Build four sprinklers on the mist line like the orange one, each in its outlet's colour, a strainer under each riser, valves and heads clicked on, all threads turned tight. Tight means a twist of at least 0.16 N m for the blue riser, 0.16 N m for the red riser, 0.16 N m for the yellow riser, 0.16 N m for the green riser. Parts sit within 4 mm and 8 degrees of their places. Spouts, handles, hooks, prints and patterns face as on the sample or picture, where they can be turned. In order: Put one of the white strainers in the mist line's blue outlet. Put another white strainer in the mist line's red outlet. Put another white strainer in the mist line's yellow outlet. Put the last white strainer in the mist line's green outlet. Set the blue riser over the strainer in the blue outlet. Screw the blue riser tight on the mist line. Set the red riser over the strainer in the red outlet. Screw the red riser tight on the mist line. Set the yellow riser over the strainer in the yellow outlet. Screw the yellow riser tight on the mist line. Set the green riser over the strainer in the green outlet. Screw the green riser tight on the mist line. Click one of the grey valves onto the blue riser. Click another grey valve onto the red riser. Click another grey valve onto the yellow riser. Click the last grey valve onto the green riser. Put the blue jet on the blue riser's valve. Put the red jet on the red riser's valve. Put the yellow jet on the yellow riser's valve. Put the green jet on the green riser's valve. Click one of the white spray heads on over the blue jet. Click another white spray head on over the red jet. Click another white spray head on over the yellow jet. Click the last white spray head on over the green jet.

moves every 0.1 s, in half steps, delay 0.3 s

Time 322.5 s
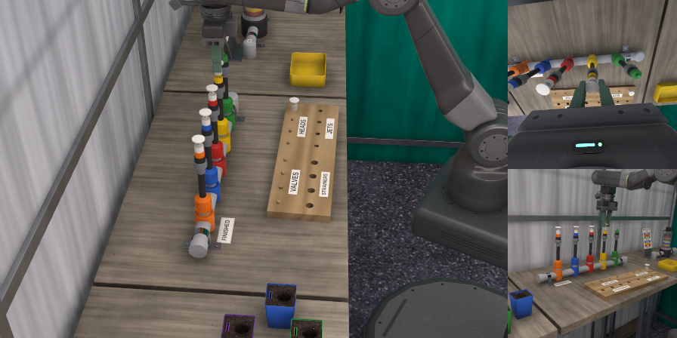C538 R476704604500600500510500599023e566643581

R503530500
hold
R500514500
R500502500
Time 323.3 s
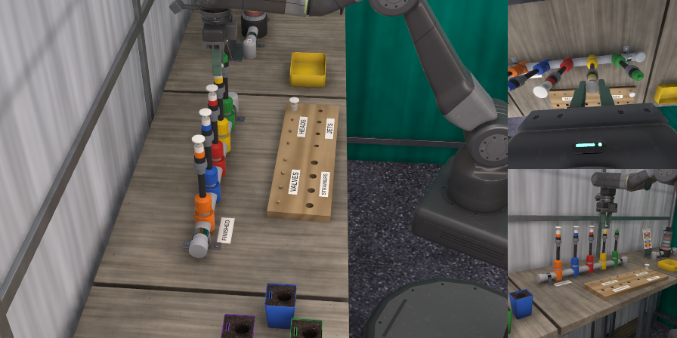C538 R476706604500600500510500599023e566644581

R503498500500500500517
hold
hold
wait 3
R503496500
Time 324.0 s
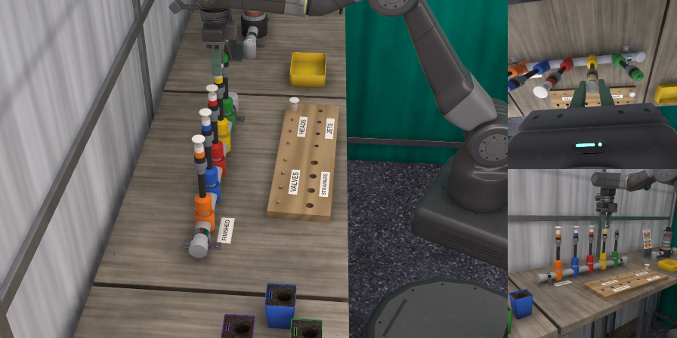C538 R476706604500600500510500599030e565644581

R503476500
R508456504
R529448521
R552460541
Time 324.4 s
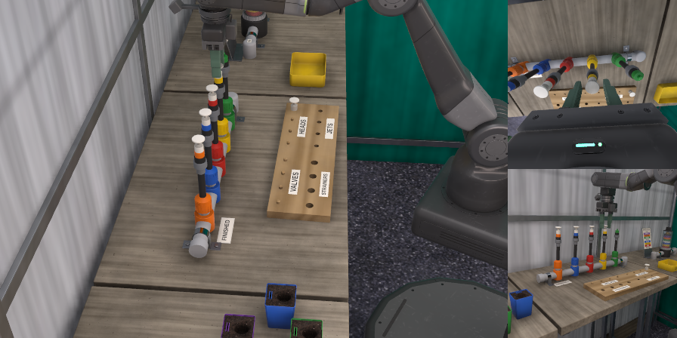C538 R476706604500600500510500599040e565644581

R566500556
R570544557
R566570556
R563576552
